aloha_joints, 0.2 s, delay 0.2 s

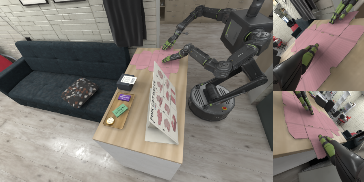R joints 83 62 -95 106 68 -42 23, 518 -228 -21, 6 3 -100, 86 50 7, 32, tips 55 104 75, 27 144 96, 4 157 98, -18 146 96, -39 120 89. L joints 74 33 -80 98 54 -62 39, 543 52 -11, 3 -1 -100, -86 50 -3, 30, tips 56 -104 74, 27 -143 96, 5 -153 102, -18 -145 97, -40 -123 85. Torso joints 364. Base. Camera 767 1011 761, 12 -65 -75, -99 -2 -13
[1.293, 0.575, -1.391, 1.713, 0.943, -1.074, 0.674, 0.31, 0.056, -0.104, 0.074, 0.027, -0.143, 0.096, 0.005, -0.153, 0.102, -0.018, -0.145, 0.097, -0.040, -0.123, 0.085, 1.449, 1.076, -1.657, 1.857, 1.191, -0.727, 0.407, 0.33, 0.055, 0.104, 0.075, 0.027, 0.144, 0.096, 0.004, 0.157, 0.098, -0.018, 0.146, 0.096, -0.039, 0.120, 0.089, 0.364, 0.000, 0.000, 0.000]

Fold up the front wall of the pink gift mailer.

[1.268, 0.571, -1.401, 1.698, 0.917, -1.049, 0.676, 0.31, 0.056, -0.103, 0.075, 0.027, -0.143, 0.097, 0.005, -0.153, 0.103, -0.017, -0.142, 0.100, -0.040, -0.123, 0.085, 1.445, 1.060, -1.665, 1.836, 1.206, -0.738, 0.396, 0.30, 0.055, 0.104, 0.075, 0.027, 0.143, 0.098, 0.004, 0.152, 0.103, -0.017, 0.144, 0.098, -0.040, 0.123, 0.085, 0.363, 0.000, 0.000, 0.000]
